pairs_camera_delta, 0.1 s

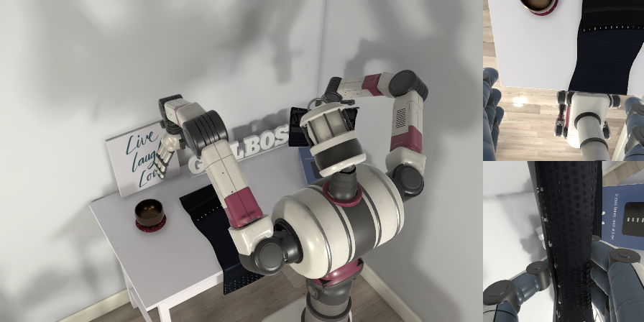R 342 -193 2206, -3 31 95, 9 95 -30, 8, tips 0 -12 143, 23 9 146, 0 13 147, -23 9 145. L -210 8 1818, 2 75 67, 85 -36 38, 126, tips 0 76 145, 23 -74 147, 0 -74 147, -23 -74 147. Camera 2370, -2 -74 -67

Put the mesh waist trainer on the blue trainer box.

R: position x=+0 y=+8 z=+6 rotation rx=+0.1 ry=+0.0 rz=+0.0 grip=-8 thumb thumb_x=+0 thumb_y=+19 thumb_z=-9 index index_x=+0 index_y=-10 index_z=-4 middle middle_x=+0 middle_y=-14 middle_z=-6 ring ring_x=+0 ring_y=-9 ring_z=-4 | L: position x=+0 y=+0 z=+0
